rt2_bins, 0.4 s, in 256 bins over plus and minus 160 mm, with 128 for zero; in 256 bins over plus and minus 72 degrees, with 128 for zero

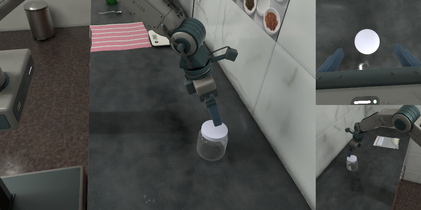R 726 -227 182, 35 -12 -93, -8 -99 10, 110. Camera 476 -760 685, 14 74 -66, 98 -18 1

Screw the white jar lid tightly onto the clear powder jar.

0 89 141 155 108 99 142 0
